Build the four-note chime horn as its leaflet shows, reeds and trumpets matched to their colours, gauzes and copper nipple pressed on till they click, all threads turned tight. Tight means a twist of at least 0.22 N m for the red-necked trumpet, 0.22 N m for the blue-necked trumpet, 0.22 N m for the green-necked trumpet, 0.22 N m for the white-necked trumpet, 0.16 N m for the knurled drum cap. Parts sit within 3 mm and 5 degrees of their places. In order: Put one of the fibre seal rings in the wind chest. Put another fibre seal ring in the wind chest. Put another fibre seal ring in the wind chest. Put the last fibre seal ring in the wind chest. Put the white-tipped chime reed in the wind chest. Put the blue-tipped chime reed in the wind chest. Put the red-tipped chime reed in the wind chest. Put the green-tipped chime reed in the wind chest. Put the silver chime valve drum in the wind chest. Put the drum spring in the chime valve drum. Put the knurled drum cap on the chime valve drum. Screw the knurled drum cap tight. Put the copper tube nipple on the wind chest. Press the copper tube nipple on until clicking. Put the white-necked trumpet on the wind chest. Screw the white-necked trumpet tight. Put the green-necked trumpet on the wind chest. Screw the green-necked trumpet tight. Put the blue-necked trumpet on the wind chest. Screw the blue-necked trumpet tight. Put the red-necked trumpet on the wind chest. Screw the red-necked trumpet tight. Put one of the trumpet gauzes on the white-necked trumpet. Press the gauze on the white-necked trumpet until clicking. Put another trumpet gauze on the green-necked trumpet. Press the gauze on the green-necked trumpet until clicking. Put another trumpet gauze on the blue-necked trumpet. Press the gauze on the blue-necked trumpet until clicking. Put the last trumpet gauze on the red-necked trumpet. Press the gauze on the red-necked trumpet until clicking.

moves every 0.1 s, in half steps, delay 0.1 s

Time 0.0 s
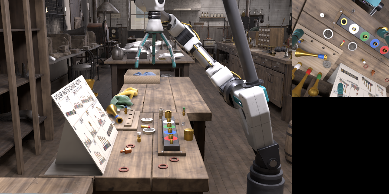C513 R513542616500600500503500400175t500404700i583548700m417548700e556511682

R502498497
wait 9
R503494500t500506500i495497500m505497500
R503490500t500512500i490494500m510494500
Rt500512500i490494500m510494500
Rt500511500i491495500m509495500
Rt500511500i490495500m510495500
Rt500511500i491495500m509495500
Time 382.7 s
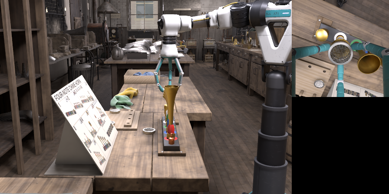C513 R529569604500600500484500401052t500468699i528517699m473516699e534499696

R503518500
R503514500
R503510500
R504508501
R504506501
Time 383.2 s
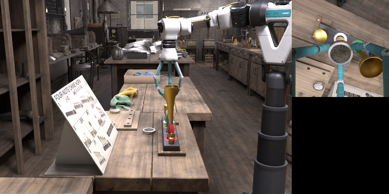C513 R529573604500600500484500401052t500468699i528517699m473516699e534501696

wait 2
Rt500510498i487491496m512492497
Rt500503499i495497499m504497499
Rt500499500i501500500m499500500
Rt500499500i501501500m499501500
Rt500498500i501501500m499501500
Rt500498500i502501500m498501500
Rt500496500i503502500m497502500
Ri503501500
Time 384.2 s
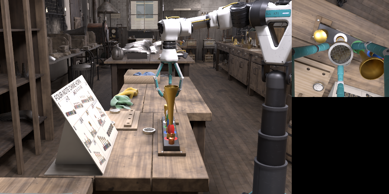C513 R529574604500600500484500401059t500465699i531519699m470518699e534501696

R503496500m497501500
Rt500499500
R503494500t500499501
R503478500t500499501
R503464500t500502501i498499501m502499501
R503466500t500508500i493496500m507496500
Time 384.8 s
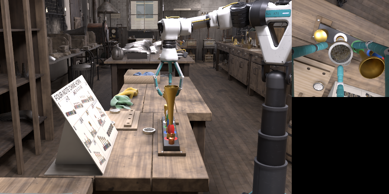C513 R529572604500600500484500401065t500461699i533519699m467519699e534501696

Rt500512500i490494500m510494500
Rt500512500i489494500m510494500
Rt500506499i493496499m507496499
Rt500520493i475486491m525486491
Rt500501500i498499500m501499500
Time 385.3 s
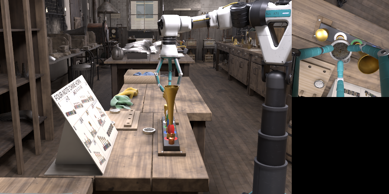C513 R529569604500600500484500401034t500476699i520512699m480512699e534500696

R503504500t500511497i487492496m512493496
R503512500t500491504i512507505m488507505
R504518501
R504520501
R504522501t500495501i506503501
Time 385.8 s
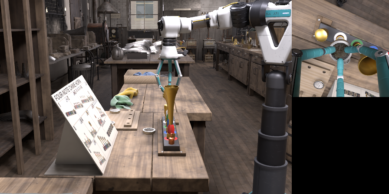C513 R529571604500600499484499401025t500481698i516509698m484509698e534500696

R504528501t500494501i506503501m495503501
R504530501t500494502i507504502m494504502
Rt500493503i508505503
Rt500492503i509505503m493505503
Rt500491503i510506503m492505503
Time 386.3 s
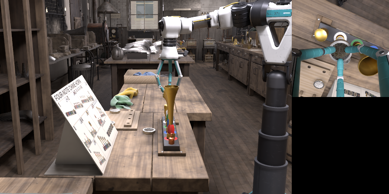C513 R529571604499600499484499401025t500481698i516509697m483510698e534501696

Rt500490504i511506504m491505504
R504524501t500487504i514508504m489507504
R504506501t500486504i515508504m487508504
R504490501t500485504i515509504m486508504
R505488503t500479503i518511503m482511503
R505494503t500478500i515509500m482511500
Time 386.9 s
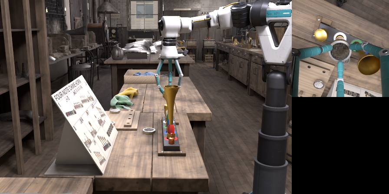C513 R529570604500600500484500401053t500468701i529517701m472516701e534500695

R505506503t500492498i505503498m494504498
R504522501t500502498i498499498m501499498
R504522501t500506499m505497499
R504512498t500504500i497498500
hold
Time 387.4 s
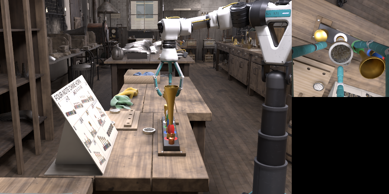C513 R529573604500600500484500401069t500459700i535521700m465520700e534501696

Rt500503500i498499500m502499500
Rt500505500i495497500m505497500
Rt500506500
Rt500505500i495497500m505497500
Rt500506500i495497500m505497500
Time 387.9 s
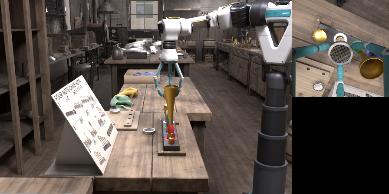C513 R529574604500600500484500401057t500466700i530518700m470517700e534501696

Rt500501500i499499500m501499500
Rt500505498i494496498m506496498
Rt500509498i488493497m512493497
R503496500t500512497i485491496m515491496
R503492500
R503490500m514492496
R503490500
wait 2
R503490500t500506499i493495498m507496498
Rt500501500i499500500m499500500
Rt500499500i501501500
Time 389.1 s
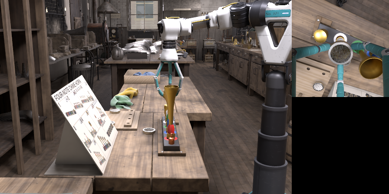C513 R529573604500600500484500401053t500468699i529517700m472516699e534501696

Rt500499500i501501500m498501500
Rt500498500i502501500
Rt500497500i502501500m498502500
Rt500495500i503501500m496503500
hold
hold
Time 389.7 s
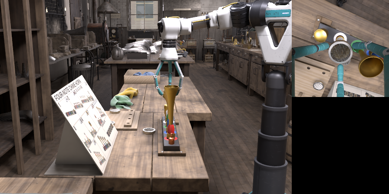C513 R529572604500600500484500401062t500463699i532519700m468519699e534501696

Rm499500500
R503484500502498501500t500498500i502501500m498501500
R503462500502496501500
R493434493500474500500i502501500
R477414484500440500500e491472484
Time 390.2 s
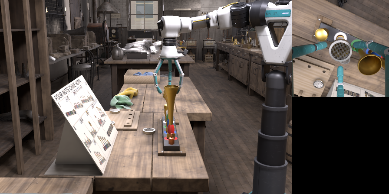C513 R529569604500600500486500401069t500459699i535520700m465520699e534500695

R461412472500406500500e487472469
R451426466500384500500e486476461
R448454463500376500500e487486459
R446482465502374501500
R446518465500376503500
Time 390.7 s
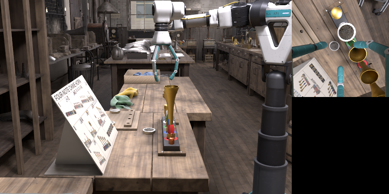C513 R519554598501600500558499418069t500459699i535520700m465521699e531495689

R450558467499380502500
R456592472499394502500
R466614479499416502500
R477626484499440502500
R486630488499458502500e506540485
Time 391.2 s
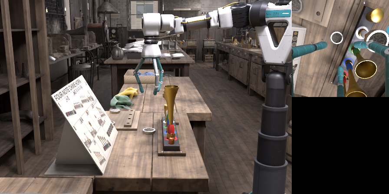C513 R508571591501600500599499484069t500459699i536520700m465521699e531501681

R493630493499472502500
R496628495498482503500
R498616499
R500596500499496502500
R503564500
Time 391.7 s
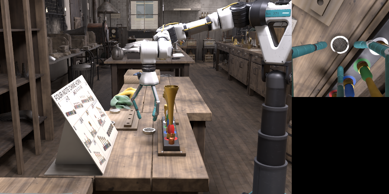C513 R506599590501600500600499502069t500459699i536520700m465521699e532510677

R504532501
R503508500
hold
hold
R503512500500500503500
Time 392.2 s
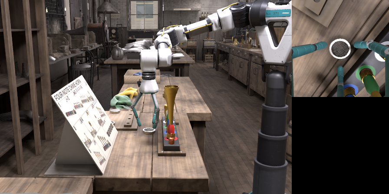C513 R506605590501600500600499502069t500459699i536520700m465521699e533514676

R502526501
R502536501
R502534501
R502522501
hold
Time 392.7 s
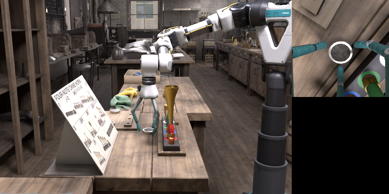C513 R506612590500600500600500502069t500459699i536520700m465521699e534516675

R503500500
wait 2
Rt500505500i495497500m504497500
hold
Rt500505500m504498500
Rt500505500i495497500m504498500
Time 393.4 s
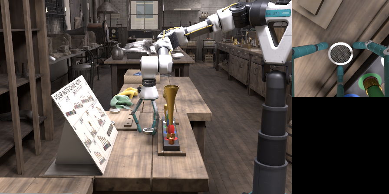C513 R506612590500600500600500502062t500463699i532518700m467519699e534517675

Rt500505500i495497500m504498500
Rt500505500i495497500m504498500
Rt500503499i496498499m503498499
Rt500508498i489494497m510494498
Rt500513497i483490495m517490496
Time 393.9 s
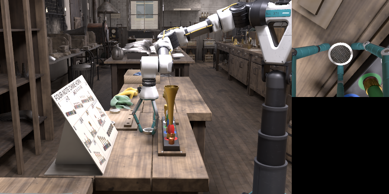C513 R506612590500600500600500502054t500467699i529517700m470517699e534517675

Rt500514496i482488494m518490495
R504484501t500514497
R504460501
R503428500
R503400500
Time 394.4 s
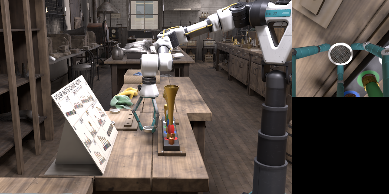C513 R506609590499600500600501503052t500468699i528517699m472517699e534516675

R506378499500498500500
R510368500e488450511
R513366499501496498500e489448509
R517366497501496498500e489448505
R522366496501494498500
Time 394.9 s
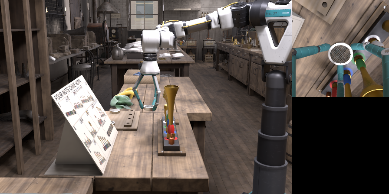C513 R507583590499600500600501504052t500468699i528516699m472516699e532506679

R528366495501492498500
R542374493501488498500
R560384488500484500500
R577420483500478500500
R591474481500474500500
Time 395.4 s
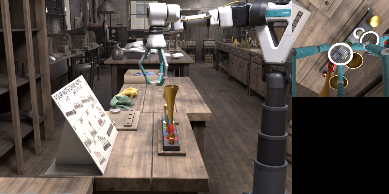C513 R515555588499600499599501512052t500468699i528516699m472516699e530497678

R584524485501476498500
R556552490501484498500
R528548495
R513528499
hold
